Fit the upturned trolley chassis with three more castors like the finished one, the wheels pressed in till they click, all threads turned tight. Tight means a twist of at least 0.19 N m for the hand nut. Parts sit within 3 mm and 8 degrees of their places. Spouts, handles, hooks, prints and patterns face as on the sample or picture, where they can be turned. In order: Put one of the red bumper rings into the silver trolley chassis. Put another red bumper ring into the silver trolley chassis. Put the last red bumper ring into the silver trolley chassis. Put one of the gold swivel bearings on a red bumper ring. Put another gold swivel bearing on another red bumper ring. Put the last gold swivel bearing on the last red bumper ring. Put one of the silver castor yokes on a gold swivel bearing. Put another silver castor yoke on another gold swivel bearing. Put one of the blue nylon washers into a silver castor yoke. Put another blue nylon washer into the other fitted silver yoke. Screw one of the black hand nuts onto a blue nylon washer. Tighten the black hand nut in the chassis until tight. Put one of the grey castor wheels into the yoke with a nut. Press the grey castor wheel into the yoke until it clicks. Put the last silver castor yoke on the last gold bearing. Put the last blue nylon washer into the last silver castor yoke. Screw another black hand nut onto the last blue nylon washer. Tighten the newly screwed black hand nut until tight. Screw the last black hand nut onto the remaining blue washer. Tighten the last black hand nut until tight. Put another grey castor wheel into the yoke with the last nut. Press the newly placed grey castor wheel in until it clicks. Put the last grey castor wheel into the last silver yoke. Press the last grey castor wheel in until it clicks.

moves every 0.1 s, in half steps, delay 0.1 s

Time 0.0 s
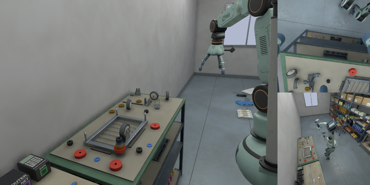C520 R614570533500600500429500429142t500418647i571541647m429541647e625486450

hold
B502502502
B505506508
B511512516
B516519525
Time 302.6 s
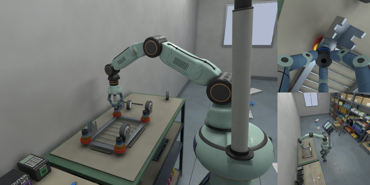C520 R456626536500600500592500460026t500479646i517511646m481510646e520528490

R500492500500488500500t500497500i502502500m497501500
R500488500500472500500i502502499m497501499
R500490500500436500500t500498500
R500496500500402500500t500498500i502501500m499501500
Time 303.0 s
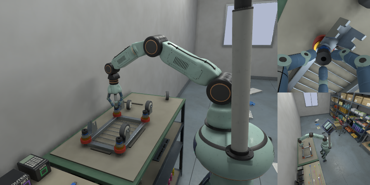C520 R456624536500600500597500475032t500476646i519513646m478511646e521527490

R500500500500386500500t500498500i503500501m500501501
R500500500500382500500m500501501
R500500500497384500500m500501500
R500500500497382500500
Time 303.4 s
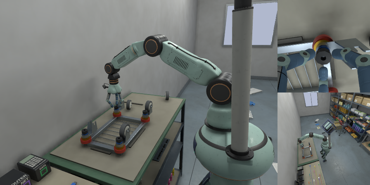C520 R456624536500600501583499556036t500474646i522513646m477513647e521527490

R500500500500382500500
R500500500500384500500
R500500500500382500500
R500500500500382500500
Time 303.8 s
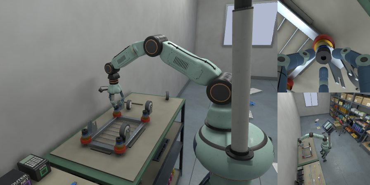C520 R456624536500600501510499599036t500474646i522513647m477513646e521527490

R500498500500382500500t500499500
R500500500499382499500
R500502500499382499500
R500504500499384499500
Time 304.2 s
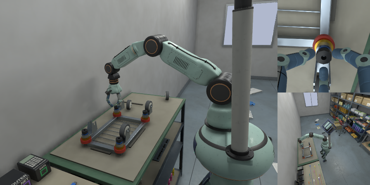C520 R457624536500600501430500571037t500473646i522513647m477513646e521527490

R500506500500382500500
R500510500499390501500
R500508500500430500500
hold
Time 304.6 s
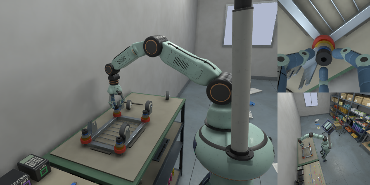C520 R457626536500600500400500498037t500473646i522513647m477513646e521527490

R500500500500496500500
hold
hold
R500500500500504500500t500504500i496498500m504498500
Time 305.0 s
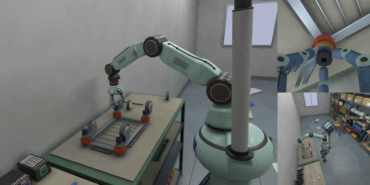C520 R456626536500600501400500493037t500473646i522513647m477513646e521527490

R500500500500506500500
R500500500500506500500t500504500i496498500
R500500500500504500500t500504500i499500500m504498500
R500500500500504500500t500504500m504498500
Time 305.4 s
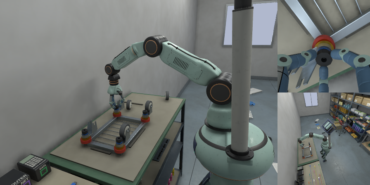C520 R456626536500600501400500497030t500477646i520511647m481511646e521527490

R500500500500512500500t500502499i496498498m503498499
R500502500500546500500t500506497i489494495m508495496
R500502500500584500500t500509496i485492494m511493494
R500500500500602500500i486493494
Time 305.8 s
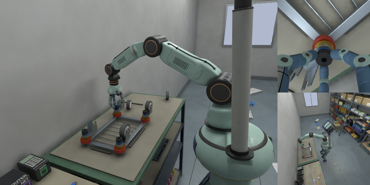C520 R456626536500600501402500521027t500479646i519511646m482511646e521527490

R500500500500604500500t500509496m511493494
R500500500500604500500t500510496i485492493m513492493
R500500500500604500500t500512495i483492492m514491492
R500500500500606500500i482491491m515491491
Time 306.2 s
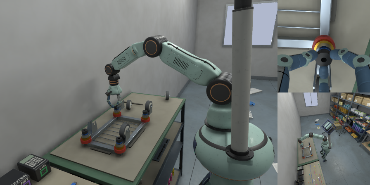C520 R457626536500600500445500584026t500479646i519510646m483510646e521528490

R500500500500606500500
R500500500500604500500i483491491m515491492
R500500500501602499500
R500500500501584499500
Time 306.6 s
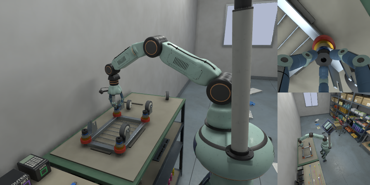C520 R457626536500600500521500598026t500479646i518510646m483510646e521528490

R500500500501564501500
R499500501501554501500t500510495i486493493m513493493
R499500501500554500500t500508496i488495495m510494495
R499500501500554500500t500509496i487495494
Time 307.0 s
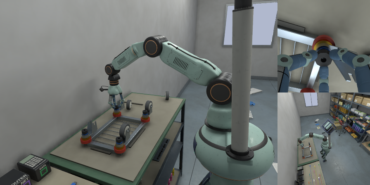C520 R457626536500600500564500576026t500479646i519509646m483511646e521528490

R499500501500552500500t500511495i485495493m512490493
R499500501500552500500t500512495i483495492m513488492
R500500500501552499500t500513495i481496492m513485492
R501498499501540499500i482499493
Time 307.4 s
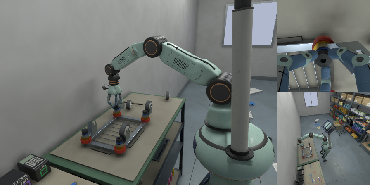C520 R456626536500600500589500546026t500479646i519506645m484514646e521528490

R500498500500526500500i481501493m511482492
R500500500500520500500
R501500499500518500500i480502493m510480491
R501500499500518500500
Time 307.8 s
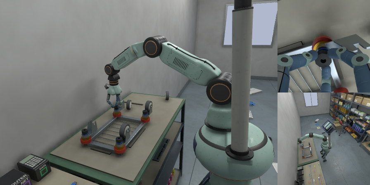C520 R456626536500600500596500528026t500479646i519506646m484515646e520528490

R500500500500494500500i480501492m510478490
hold
Ri482497492m512484491
hold
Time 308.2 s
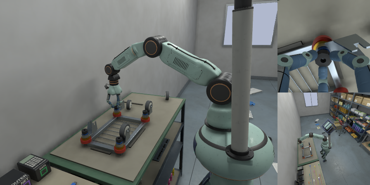C520 R456626536500600500596500530026t500479646i516511646m481509646e520528490

Rt500513494i484495492m514487491
Rt500506497i492497497m508493496
R500498500t500499500i499500500m500499500
R500496500500496500500t500498500i502501500m498501500
R499490499500484500500t500496500i503502500m497501500
R499490499499456501500
R500492500499418501500t500499500i503502500
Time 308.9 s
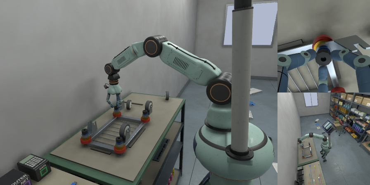C520 R456625536500600500592500539032t500475646i519512646m478510646e521527490

R501498501500394500500t500499500m499502500
R500498500500386500500i502500500
R499500499499384501500i502500500
R499500501499384501500m500501500
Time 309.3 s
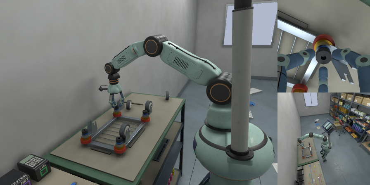C520 R456624536500600500538500592036t500474646i522514646m477512646e521527490

R501500501500384500500i501500500
R500500500500384500500m500501500
R499500499500382500500
R500500500500384500500
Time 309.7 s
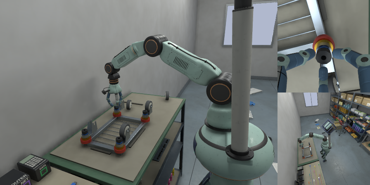C520 R456624536500600500454500589036t500474646i523513646m478512646e521527490

R500500500500384500500
R500502500499384501500
R500508500499384501500
R501514501500384500500
